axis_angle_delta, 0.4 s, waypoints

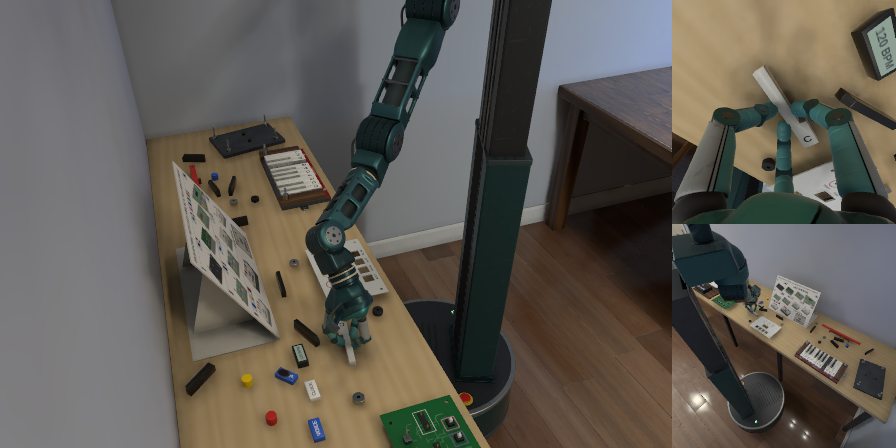R 252 498 20, 0 0 -100, 69 -73 0, 18, tips 0 -17 152, 16 9 152, -15 9 152. Base. Camera 185 1385 954, 8 -81 -58, -100 -8 -3

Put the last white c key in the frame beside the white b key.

position: 0.0 0.0 0.4; rotation: -0.67 -0.24 0.70 0.7; gripper: 0.0; thumb: 0.0 1.0 -0.4; index: -1.3 -0.8 -0.8; middle: 1.2 -0.7 -0.6
base: 0.0 0.0 0.0
